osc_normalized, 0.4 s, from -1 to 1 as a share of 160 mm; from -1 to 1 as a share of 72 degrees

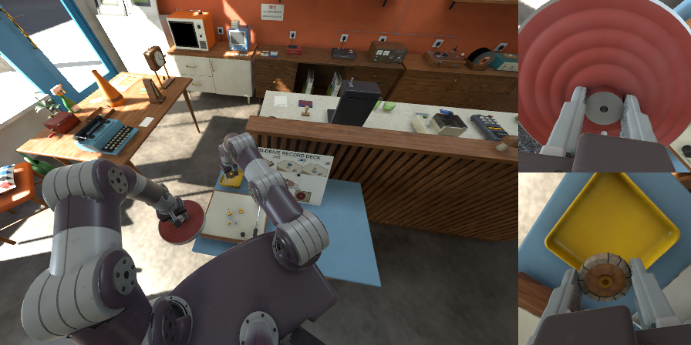R 602 -184 94, 9 0 -100, 18 -98 1, 51. L 419 125 192, 0 0 -100, 0 -100 0, 38. Base. Camera 9 -36 925, 51 -29 -81, -49 -87 0

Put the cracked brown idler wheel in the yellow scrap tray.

[0.017, -0.036, -0.107, -0.001, -0.008, 0.000, 0.13, 0.000, 0.000, 0.000, 0.000, 0.000, 0.000, 0.42, 0.000, 0.000, 0.000]
